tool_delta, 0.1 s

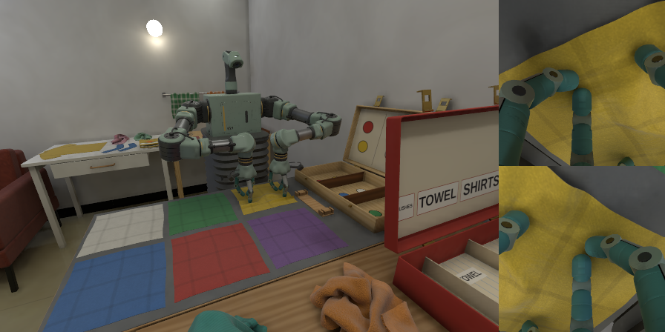R -30 464 917, -3 100 8, -32 -8 95, 37, tips 0 -57 147, 10 6 146, -10 6 147. L 122 465 962, -2 100 8, 32 8 -94, 37, tips 0 57 147, 10 -6 146, -10 -5 146. Base. Camera 484, -1 34 94, 100 3 0

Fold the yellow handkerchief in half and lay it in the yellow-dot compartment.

R500502491502500500501t500499500i500499501m500500501 L499496491498500500501t500501499i500500500m500500500 B500500500
